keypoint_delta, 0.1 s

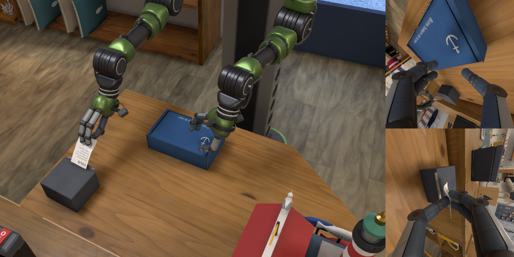R -329 877 772, -42 50 -75, -24 -86 -44, 0, tips 0 -7 144, 12 6 146, -12 6 146. L -1 900 795, -53 81 24, 28 44 -85, 45, tips 0 32 145, 12 -31 146, -12 -31 146. Base. Camera 1014, -2 73 68, 100 2 0

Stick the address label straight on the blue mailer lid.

R538489542500500500500500500t500507498i500494497m500494497 L494493499535512508514518484t500496500i500504500m500505500 B500500500
